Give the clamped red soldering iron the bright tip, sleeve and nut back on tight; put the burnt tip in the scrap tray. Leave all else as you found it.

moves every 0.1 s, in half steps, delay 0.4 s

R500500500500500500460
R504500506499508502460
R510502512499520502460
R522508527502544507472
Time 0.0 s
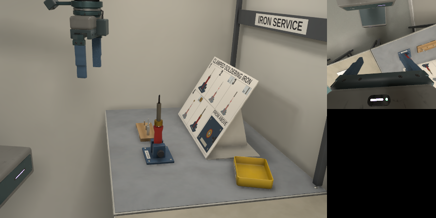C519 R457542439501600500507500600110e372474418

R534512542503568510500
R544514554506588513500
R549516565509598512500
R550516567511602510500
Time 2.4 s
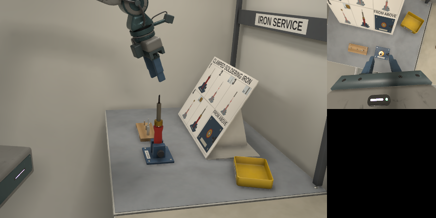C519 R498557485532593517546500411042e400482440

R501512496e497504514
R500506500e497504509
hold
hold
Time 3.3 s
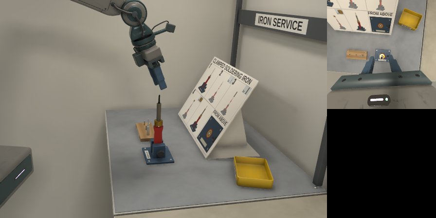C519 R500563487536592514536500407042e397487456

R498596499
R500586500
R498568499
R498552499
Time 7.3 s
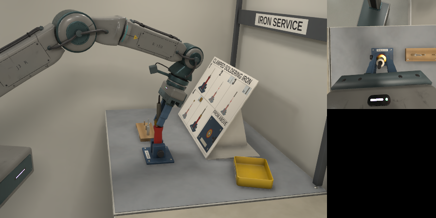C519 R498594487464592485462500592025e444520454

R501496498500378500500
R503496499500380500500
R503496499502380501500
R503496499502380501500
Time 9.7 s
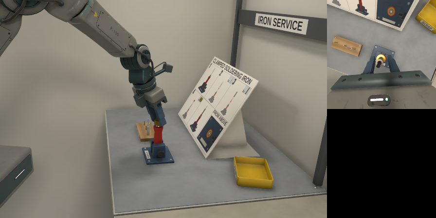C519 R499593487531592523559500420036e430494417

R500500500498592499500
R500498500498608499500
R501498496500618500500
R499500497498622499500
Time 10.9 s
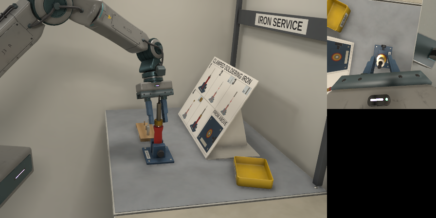C519 R499594487513592464405500467036e429503453

R498500499500620500500
R498498499500620500500
R500498500500620500500
R500498500500620500500
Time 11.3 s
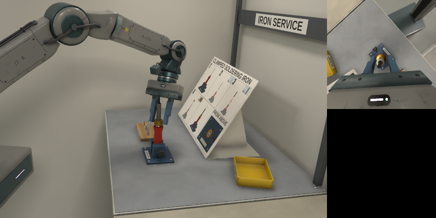C519 R498594487480592466414500550036e438516459

R499498502499620502500
R499498502499620502500
R501500503498622499500
R499498502498620499500
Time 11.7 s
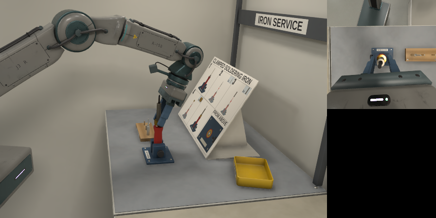C519 R498594487462592493481500598036e444520454

R499498502500620500500
R501500503500620500500
R502500501500620500500e431446509
R502500501497620501500
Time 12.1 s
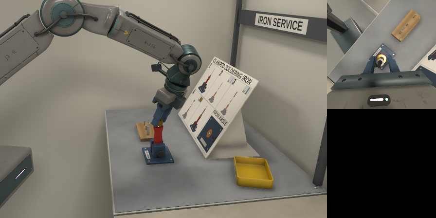C519 R498594487470592524563500578036e439510447

R502500501497620501500
R503500499498620499500
R501500498498614499500
R500500500498602499500
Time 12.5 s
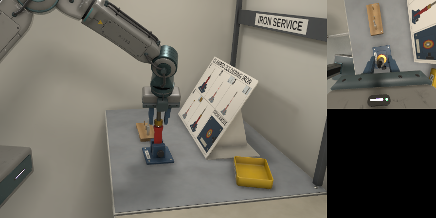C519 R499594487499592539600500503036e427498445

R502500501498584499500
R503500499498564499500
R501500498500540500500
R500500500500518500500
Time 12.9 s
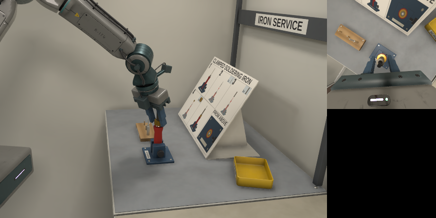C519 R499593487527592527570500429036e413491453

hold
hold
hold
R501500498500500500463
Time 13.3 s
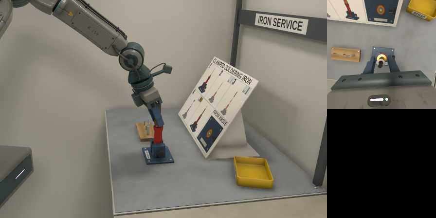C519 R499593487536592515537500407036e404493464

hold
hold
hold
R500500500500490500500
R500500500500474500500
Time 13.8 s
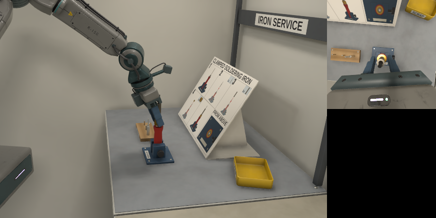C519 R499593487536592514536500407028e404494464

R500500500500452500500
R500500500502430501500
R500500500502408501500
R500498500502392501500
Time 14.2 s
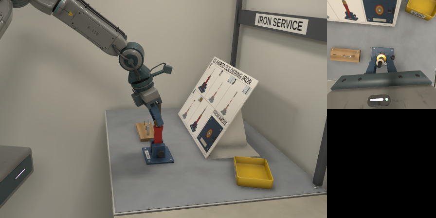C519 R499593487536592515538500408026e404493464

R500498500502382501500
R500498500503380499500
R500498500503378499500e569544485
R500498500503378499500
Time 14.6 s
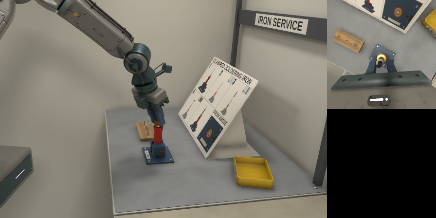C519 R499593487525592529576500435026e413491452

R500498500503378499500
R501498498503380499500
R501498498503380499500
R501498498503380499500
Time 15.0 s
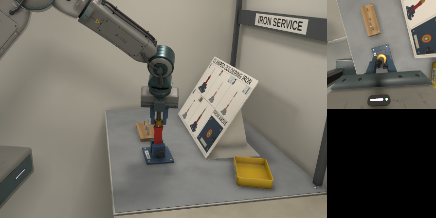C519 R499594487495592538599500513026e427498445

R501498498503380499500
R501498498503380499500
R501498498503380499500
R501498498503380499500
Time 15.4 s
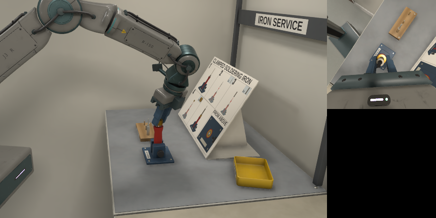C519 R498594487467592521554500584026e440510447

R501498498502380501500
R501498498502380501500
R503500499502380501500
R503500499502380501500
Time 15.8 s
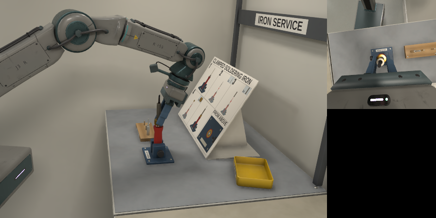C519 R498594487463592489472500596026e444520453

R503500499502380501500
R503500499502380501500
R502500501502380501500
R502500501500380500500
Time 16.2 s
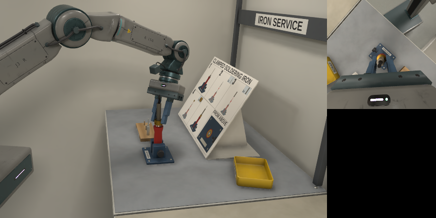C519 R498593487484592464409500541026e439517458

R502500501500380500500
R502500501500380500500
R502500501501380503500
R502500501501380503500
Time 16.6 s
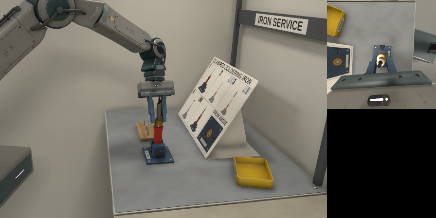C519 R499593487517592465409500458026e430504453

R500500500500388500500
R500500500500400500500
R500500500500418500500
R500498500500438500500
